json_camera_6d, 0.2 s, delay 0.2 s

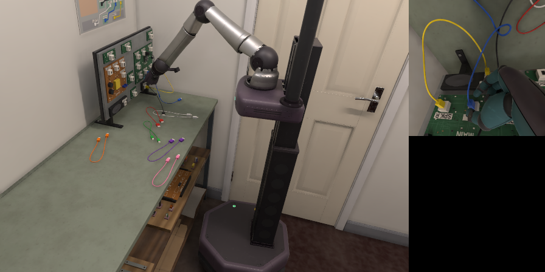R -312 -360 1751, -42 -48 77, -22 88 42, 13, tips 15 27 124, 15 66 125, 6 43 74, -10 41 64, -22 39 58. Base. Camera 1667, 7 -84 -53
{"arm": {"position": [-0.312, -0.360, 1.751], "rotation": [0.880, -0.001, 0.474, -0.225, 0.880, 0.419], "gripper": 0.013, "thumb": [0.015, 0.027, 0.124], "index": [0.015, 0.066, 0.125], "middle": [0.006, 0.043, 0.074], "ring": [-0.010, 0.041, 0.064], "little": [-0.022, 0.039, 0.058]}, "base": [0.000, 0.000, 0.000]}

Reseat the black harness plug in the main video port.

{"arm": {"position": [-0.287, -0.337, 1.714], "rotation": [0.880, -0.002, 0.474, -0.224, 0.879, 0.420], "gripper": 0.013, "thumb": [0.015, 0.027, 0.124], "index": [0.015, 0.066, 0.125], "middle": [0.006, 0.043, 0.074], "ring": [-0.010, 0.041, 0.067], "little": [-0.021, 0.039, 0.059]}, "base": [0.000, 0.000, 0.000]}
